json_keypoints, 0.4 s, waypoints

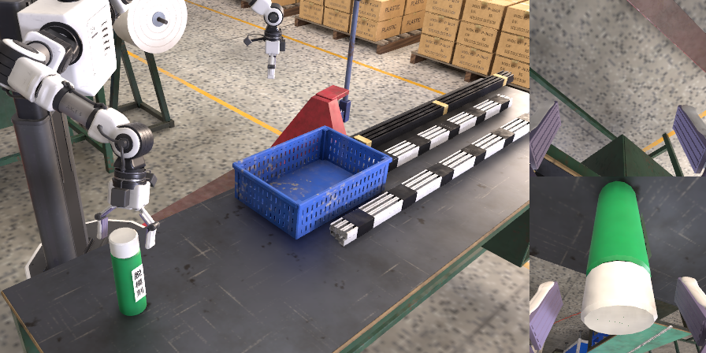R 420 -796 1011, -7 -33 -94, 98 -20 -1, 96. L 680 247 1000, 0 0 -100, 0 100 0, 96. Camera 742 -1672 1739, -3 85 -53, 100 6 3
{"right": {"points": [428.7, -756.4, 1123.6, 363.2, -784.3, 1010.9, 476.9, -807.4, 1010.3]}, "left": {"points": [680.4, 246.9, 1119.7, 680.2, 305.0, 999.8, 680.2, 189.1, 999.6]}}

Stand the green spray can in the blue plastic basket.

{"right": {"points": [426.1, -766.2, 1102.9, 361.0, -795.4, 990.3, 474.7, -818.4, 990.3]}, "left": {"points": [680.2, 246.8, 1120.0, 680.1, 304.8, 1000.0, 680.0, 188.8, 1000.0]}}
